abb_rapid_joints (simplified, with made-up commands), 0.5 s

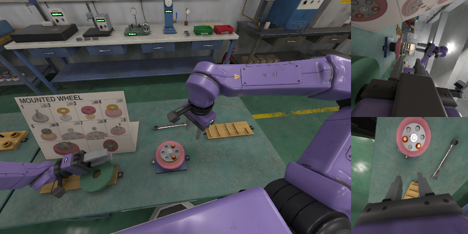R joints 141 51 64 131 92 100 -75, 346 -148 206, 1 0 -100, 91 42 1, 41. L joints 139 34 -16 122 89 -100 -45, 371 195 127, 10 -100 0, 0 0 100, 32. Torso joints 732. Base. Head -14 50. Camera 124 -19 583, 62 -16 -77, -25 -97 0
T_ROB_R: MoveAbsJ [140.6,51.1,64.4,130.5,91.8,100.4,-75.4], v10, fine, tool0;
T_ROB_R: g_MoveTo 40.6;
T_ROB_L: MoveAbsJ [139.0,34.2,-16.4,121.6,89.1,-100.1,-45.5], v10, fine, tool0;
T_ROB_L: g_MoveTo 31.8;
Set_torso [732.2];
Set_base [0.0,0.0,0.0];
Set_head [-14.4,50.4];

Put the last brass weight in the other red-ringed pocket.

Stop;
